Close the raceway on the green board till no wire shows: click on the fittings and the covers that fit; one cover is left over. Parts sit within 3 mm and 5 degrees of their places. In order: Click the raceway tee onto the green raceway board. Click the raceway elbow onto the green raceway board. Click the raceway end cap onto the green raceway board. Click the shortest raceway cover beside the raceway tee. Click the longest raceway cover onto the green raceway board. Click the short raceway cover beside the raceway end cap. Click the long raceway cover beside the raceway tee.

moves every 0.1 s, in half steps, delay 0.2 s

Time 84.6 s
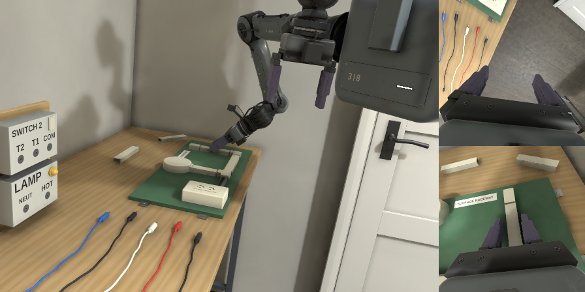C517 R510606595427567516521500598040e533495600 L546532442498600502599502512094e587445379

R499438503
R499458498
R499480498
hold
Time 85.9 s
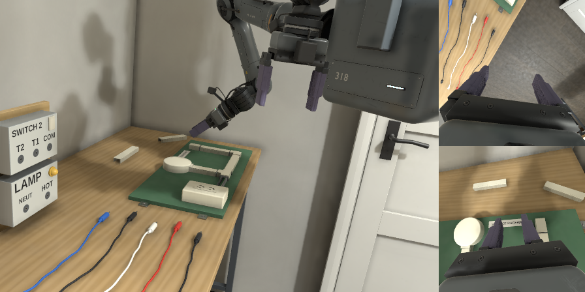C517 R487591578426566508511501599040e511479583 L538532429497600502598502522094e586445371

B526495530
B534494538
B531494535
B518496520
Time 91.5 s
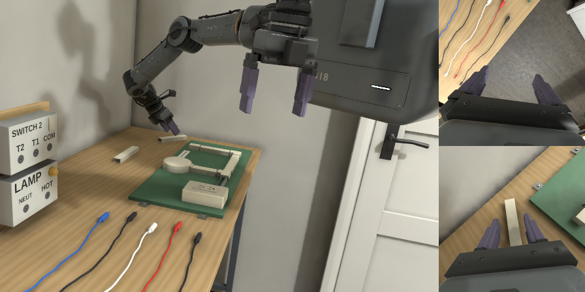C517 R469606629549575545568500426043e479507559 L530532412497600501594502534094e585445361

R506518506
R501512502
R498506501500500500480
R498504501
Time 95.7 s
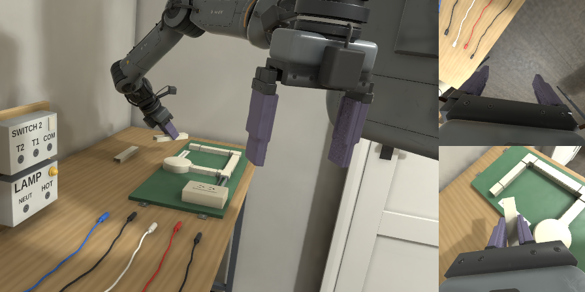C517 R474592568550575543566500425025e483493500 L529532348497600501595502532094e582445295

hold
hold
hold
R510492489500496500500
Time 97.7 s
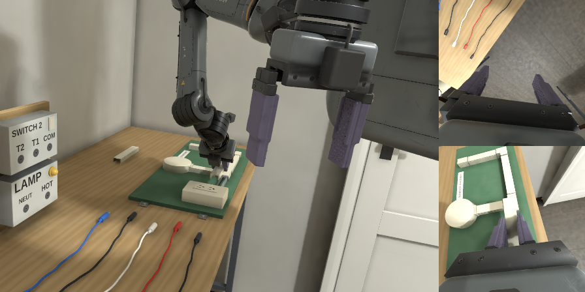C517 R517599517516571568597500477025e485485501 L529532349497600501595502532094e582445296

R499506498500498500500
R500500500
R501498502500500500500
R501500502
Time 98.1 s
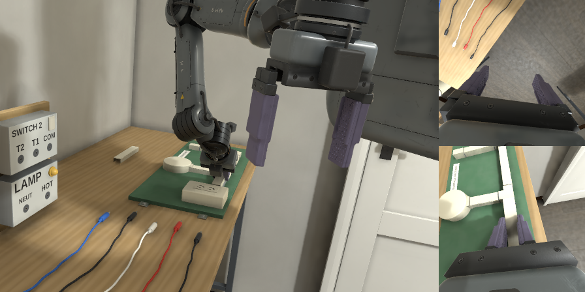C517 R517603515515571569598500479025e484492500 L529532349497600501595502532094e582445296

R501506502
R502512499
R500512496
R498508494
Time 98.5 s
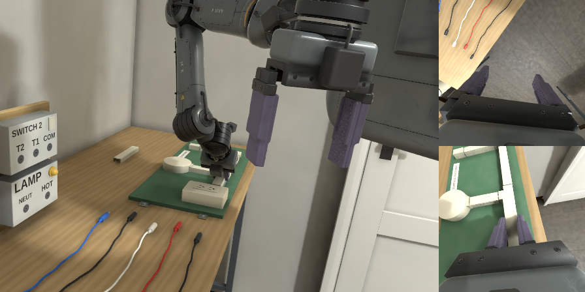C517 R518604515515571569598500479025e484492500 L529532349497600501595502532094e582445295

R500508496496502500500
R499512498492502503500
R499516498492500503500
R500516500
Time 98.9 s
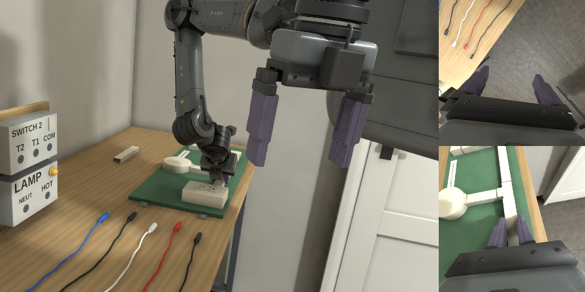C517 R518606514515571568598500479025e483494500 L529532349497600501595502532094e582445295

R500510500
R500504500
hold
hold
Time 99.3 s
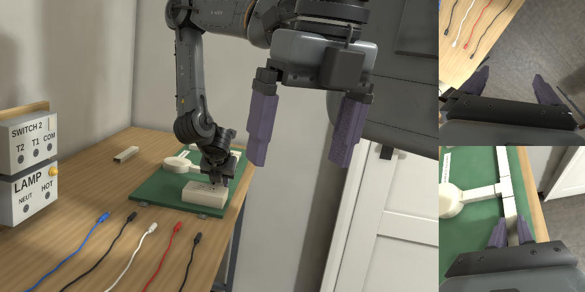C517 R517609514515574565598500478025e484493500 L529532349497600501595502532094e582445295

R501508497
R501514494
R504520491
R504526488
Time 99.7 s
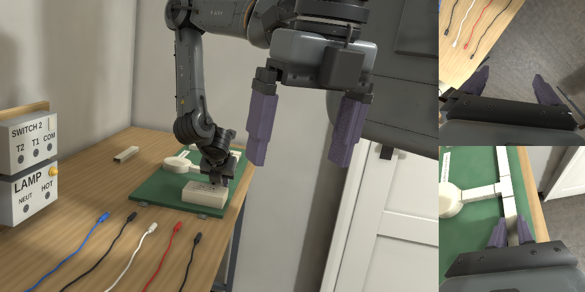C517 R517609514515574565598500478025e483494500 L528532349497600502595502532094e582445295

R504526488
R504524488496500500500
R504516491
R501508494
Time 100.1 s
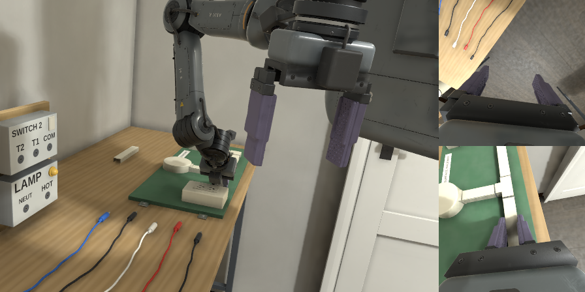C517 R517609514515573566598500479025e483496500 L528532349497600502595502532094e581445295

R501502497
R502498499
hold
hold
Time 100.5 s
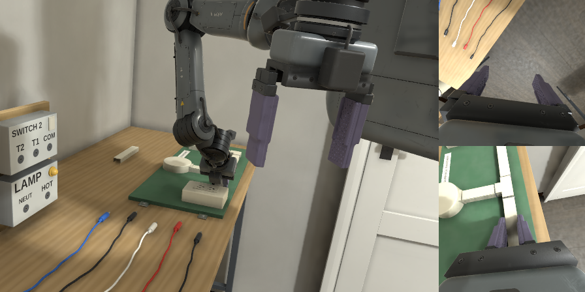C517 R517609514515574566598500479025e483495500 L529532349497600501595502532094e582445295

hold
R499498498497500499515
R499500498
hold
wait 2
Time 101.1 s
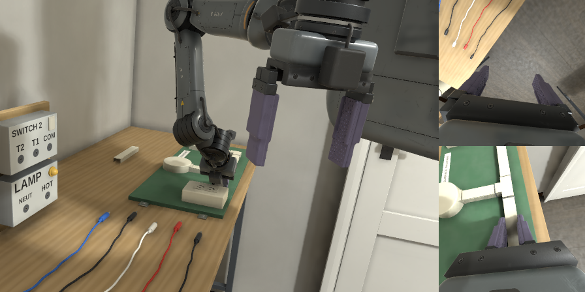C517 R517609514515574566598500479025e483494500 L529532349497600501595502532094e582445296

R502502499498500501500
hold
R500500500
hold
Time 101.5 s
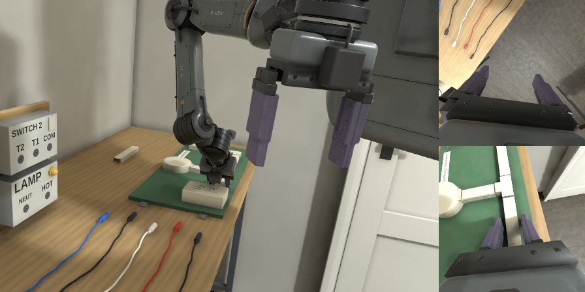C517 R517609514514574565598500479040e483494500 L529532349497600501595502532094e582445295

hold
hold
R500484500
R499464503
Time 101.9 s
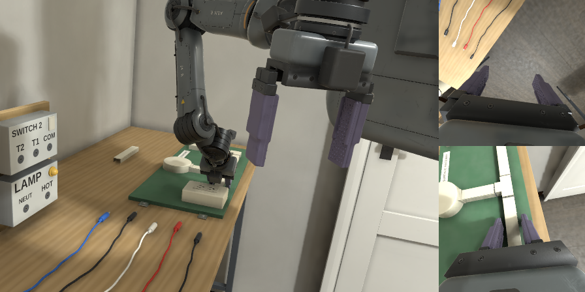C517 R517609514514575565598500479040e483493500 L529532349497600501595502532094e582445295

R494442509
R488426515502500499530e527418509
R480416524504500500500
R475418532506500498500
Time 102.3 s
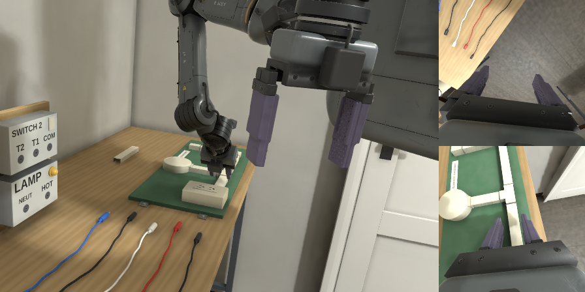C517 R517600515514575565598500479040e485485501 L529532349497600501595502532094e582445295

R471422540506500498500
R467432542506500498500
R475450535
R483470522502500499500
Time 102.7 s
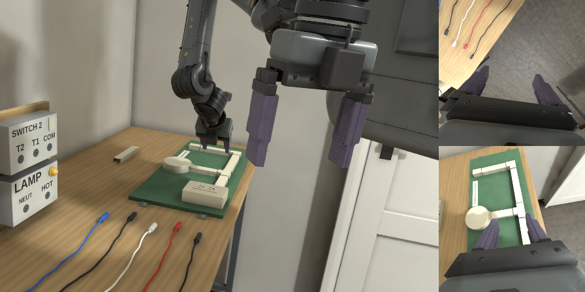C517 R511582523515572568598500479064e493465501 L529532349497600501595502532094e582445295

R490486511502500499500
hold
hold
hold
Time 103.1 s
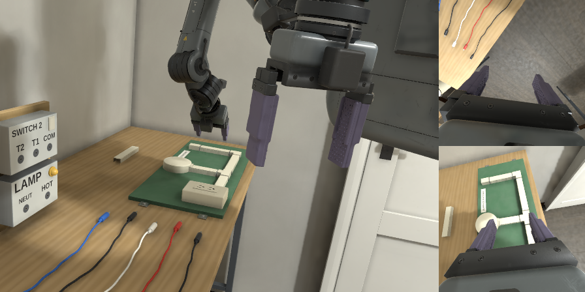C517 R507576527515570569598499479070e498456499 L529532349497600501595502532094e582445295

hold
hold
hold
hold
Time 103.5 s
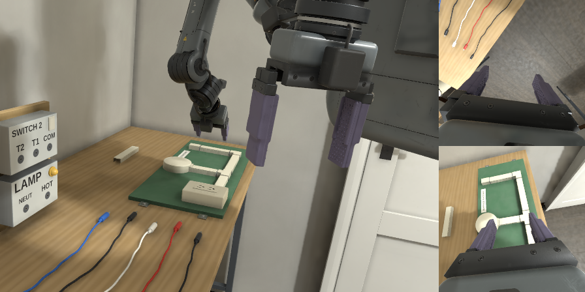C517 R507576527515570569598499479070e498456499 L529532349497600501595502532094e582445295

hold
hold
hold
hold
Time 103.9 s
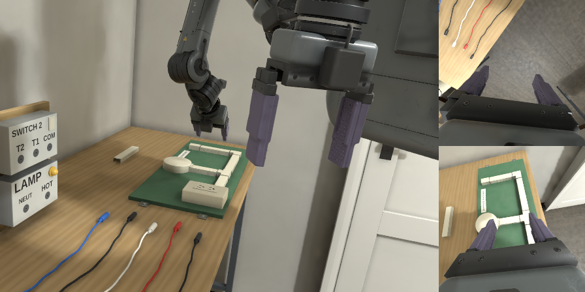C517 R507576527515570569598499479070e498456499 L529532349497600501595502532094e582445295

done
